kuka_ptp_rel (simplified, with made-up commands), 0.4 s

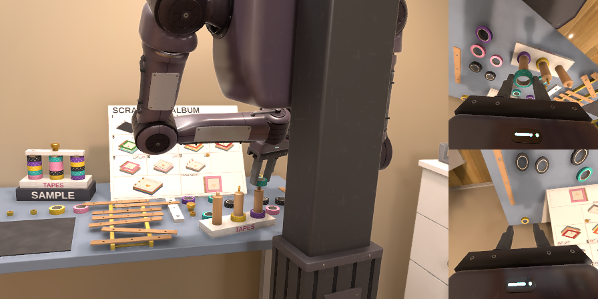R joints -5 2 5 121 -9 -92 15, 485 -260 203, 42 -7 -91, 17 99 0, 42. L joints 31 4 -95 101 58 -110 55, 298 -89 130, 24 8 -97, -31 95 0, 40. Torso joints 830. Base. Camera -691 471 472, 89 -40 -23, -41 -91 4

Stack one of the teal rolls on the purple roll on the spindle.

L: PTP_REL {A1 -6.47, A2 -0.37, A3 2.58, A4 -5.70, A5 0.45, A6 7.74, A7 -3.67}
L: GRIP(36.5)
